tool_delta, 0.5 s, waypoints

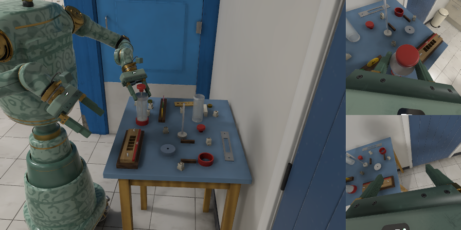R -221 450 712, 77 63 -7, -9 0 -100, 110. L -119 571 1129, 45 64 -62, -81 0 -59, 59. Base. Camera 717, 2 51 86, 100 -3 0

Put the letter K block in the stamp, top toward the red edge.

R500500500 L497499502500500500494 B500500500
